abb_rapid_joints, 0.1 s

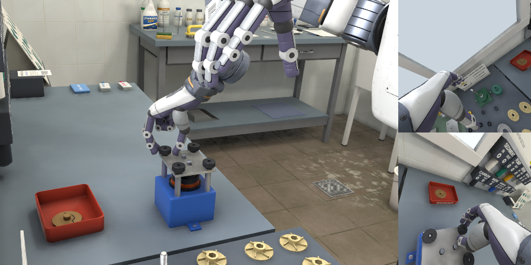R joints 111 40 -127 114 -121 78 -62, 546 -224 137, 0 -1 -100, 80 -61 0, 28, tips 14 26 124, 24 69 126, 6 68 126, -10 40 66, -21 39 60. L joints 102 35 -72 101 71 -97 62, 572 116 391, 0 0 -100, -100 0 0, 96, tips 15 12 123, 21 -106 124, 4 -106 125, -13 -107 122, -28 -104 102. Torso joints 741. Base. Camera 819 528 505, -39 -84 -38, -92 39 6
T_ROB_R: MoveAbsJ [110.6,39.7,-126.5,114.4,-120.7,77.5,-61.8], vmax, fine, tool0;
T_ROB_R: g_MoveTo 28.1;
T_ROB_R: Set_thumb [14.4,25.5,123.8];
T_ROB_R: Set_index [24.0,68.9,125.7];
T_ROB_R: Set_middle [6.1,68.4,125.8];
T_ROB_R: Set_ring [-9.7,40.4,65.7];
T_ROB_R: Set_little [-21.5,38.8,59.7];
T_ROB_L: MoveAbsJ [102.4,34.6,-72.0,100.6,70.9,-96.7,61.7], vmax, fine, tool0;
T_ROB_L: g_MoveTo 96.0;
T_ROB_L: Set_thumb [15.1,12.0,123.1];
T_ROB_L: Set_index [21.1,-105.7,124.2];
T_ROB_L: Set_middle [4.0,-106.2,125.3];
T_ROB_L: Set_ring [-12.5,-106.9,121.5];
T_ROB_L: Set_little [-28.1,-104.4,102.2];
Set_torso [740.7];
Set_base [0.0,0.0,0.0];

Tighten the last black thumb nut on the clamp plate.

T_ROB_R: MoveAbsJ [110.2,50.3,-125.8,117.7,-128.2,60.6,-89.5], vmax, fine, tool0;
T_ROB_R: g_MoveTo 28.2;
T_ROB_R: Set_thumb [14.6,25.3,123.8];
T_ROB_R: Set_index [24.0,68.9,125.6];
T_ROB_R: Set_middle [6.4,68.4,125.9];
T_ROB_R: Set_ring [-9.7,40.2,65.1];
T_ROB_R: Set_little [-21.3,38.8,59.7];
T_ROB_L: MoveAbsJ [102.5,34.6,-72.0,100.5,70.9,-96.8,61.6], vmax, fine, tool0;
Set_base [0.0,-0.1,0.0];
